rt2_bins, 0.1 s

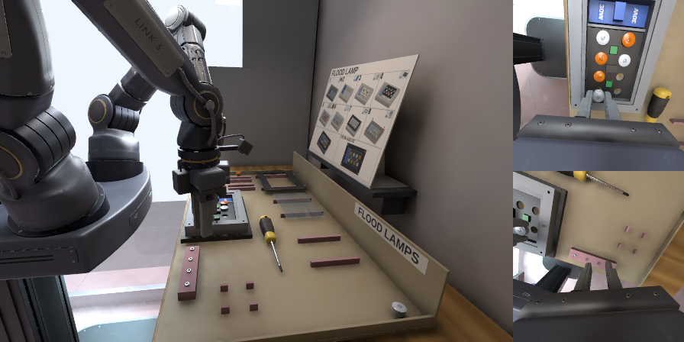R 341 -228 119, 0 1 -100, 42 -91 0, 25. L 346 -55 72, 0 1 -100, 100 0 0, 21. Base. Camera 369 -672 365, 15 94 -30, 99 -15 2

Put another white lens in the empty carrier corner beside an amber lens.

0 128 128 128 128 128 128 198 128 128 125 128 128 128 214 128 128 128
